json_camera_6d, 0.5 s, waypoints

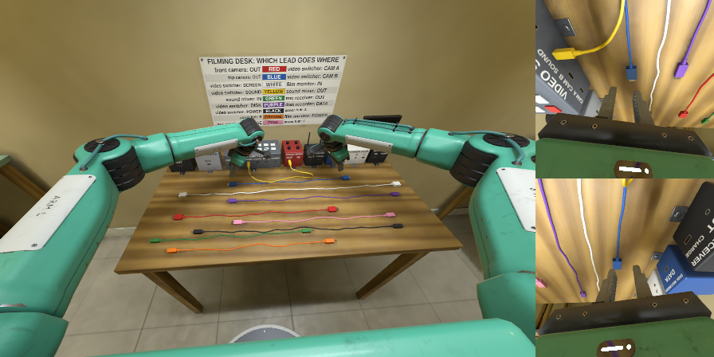R 301 -55 766, 40 56 73, -34 -64 69, 28. L -141 -31 740, -41 60 69, -21 68 -71, 28. Base. Head -4 43. Camera 560, 0 -73 -69
{"right": {"position": [0.301, -0.055, 0.766], "rotation": [-0.851, 0.521, 0.063, -0.343, -0.642, 0.685], "gripper": 0.028}, "left": {"position": [-0.141, -0.031, 0.740], "rotation": [0.890, 0.431, 0.151, -0.207, 0.675, -0.708], "gripper": 0.028}, "base": [0.000, 0.000, 0.000], "head": [-0.070, 0.751]}

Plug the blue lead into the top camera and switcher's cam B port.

{"right": {"position": [0.341, -0.050, 0.761], "rotation": [-0.902, 0.358, 0.239, -0.077, -0.682, 0.728], "gripper": 0.028}, "left": {"position": [-0.151, -0.022, 0.734], "rotation": [0.906, 0.264, 0.330, 0.064, 0.688, -0.723], "gripper": 0.028}, "base": [0.000, 0.000, 0.000], "head": [-0.071, 0.751]}
